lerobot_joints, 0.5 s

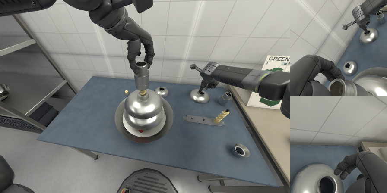R joints 107 25 -123 60 72 -62 89, 706 -287 86, 1 0 -100, 73 -68 1, 49, tips 15 15 125, 24 78 125, 6 79 125, -10 40 66, -22 39 59. L joints 148 40 -104 112 107 -67 43, 433 81 388, 0 0 -100, -87 49 0, 34, tips 15 -22 124, 24 -70 125, 6 -72 125, -10 -42 56, -22 -41 51. Torso joints 195. Base. Head 10 39. Camera 151 15 558, 66 14 -74, 17 -98 -3
{"right_j1.pos": 106.6, "right_j2.pos": 24.8, "right_j3.pos": -122.8, "right_j4.pos": 59.5, "right_j5.pos": 71.9, "right_j6.pos": -62.4, "right_j7.pos": 88.8, "right_grip.pos": 51, "right_thumb_x.pos": 14.8, "right_thumb_y.pos": 14.8, "right_thumb_z.pos": 124.6, "right_index_x.pos": 23.9, "right_index_y.pos": 78.4, "right_index_z.pos": 125.5, "right_middle_x.pos": 6.3, "right_middle_y.pos": 78.6, "right_middle_z.pos": 125.3, "right_ring_x.pos": -9.8, "right_ring_y.pos": 40.0, "right_ring_z.pos": 66.1, "right_little_x.pos": -21.6, "right_little_y.pos": 39.4, "right_little_z.pos": 59.5, "left_j1.pos": 148.3, "left_j2.pos": 40.3, "left_j3.pos": -103.8, "left_j4.pos": 112.1, "left_j5.pos": 107.1, "left_j6.pos": -66.7, "left_j7.pos": 43.4, "left_grip.pos": 35, "left_thumb_x.pos": 14.9, "left_thumb_y.pos": -22.4, "left_thumb_z.pos": 124.2, "left_index_x.pos": 24.0, "left_index_y.pos": -70.3, "left_index_z.pos": 125.3, "left_middle_x.pos": 5.7, "left_middle_y.pos": -71.8, "left_middle_z.pos": 125.4, "left_ring_x.pos": -10.3, "left_ring_y.pos": -42.5, "left_ring_z.pos": 56.1, "left_little_x.pos": -21.8, "left_little_y.pos": -41.4, "left_little_z.pos": 50.9, "t1.pos": 195.3, "forward.pos": 0.0, "left.pos": 0.0, "turn_left.pos": 0.0, "pan.pos": 10.0, "tilt.pos": 39.1}

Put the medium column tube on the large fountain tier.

{"right_j1.pos": 103.7, "right_j2.pos": 23.6, "right_j3.pos": -122.4, "right_j4.pos": 55.0, "right_j5.pos": 71.5, "right_j6.pos": -60.9, "right_j7.pos": 88.6, "right_grip.pos": 51, "right_thumb_x.pos": 14.9, "right_thumb_y.pos": 14.9, "right_thumb_z.pos": 124.6, "right_index_x.pos": 23.9, "right_index_y.pos": 78.5, "right_index_z.pos": 125.5, "right_middle_x.pos": 6.3, "right_middle_y.pos": 78.6, "right_middle_z.pos": 125.3, "right_ring_x.pos": -9.8, "right_ring_y.pos": 40.0, "right_ring_z.pos": 66.2, "right_little_x.pos": -21.4, "right_little_y.pos": 39.3, "right_little_z.pos": 58.8, "left_j1.pos": 148.1, "left_j2.pos": 40.4, "left_j3.pos": -103.8, "left_j4.pos": 112.3, "left_j5.pos": 106.8, "left_j6.pos": -66.5, "left_j7.pos": 43.6, "left_grip.pos": 20, "left_thumb_x.pos": 16.3, "left_thumb_y.pos": -44.0, "left_thumb_z.pos": 118.2, "left_index_x.pos": 22.1, "left_index_y.pos": -59.3, "left_index_z.pos": 123.2, "left_middle_x.pos": 5.7, "left_middle_y.pos": -59.9, "left_middle_z.pos": 121.4, "left_ring_x.pos": -10.6, "left_ring_y.pos": -42.5, "left_ring_z.pos": 56.0, "left_little_x.pos": -21.4, "left_little_y.pos": -41.4, "left_little_z.pos": 50.9, "t1.pos": 195.6, "forward.pos": 0.0, "left.pos": 0.0, "turn_left.pos": 0.0, "pan.pos": 10.0, "tilt.pos": 39.1}
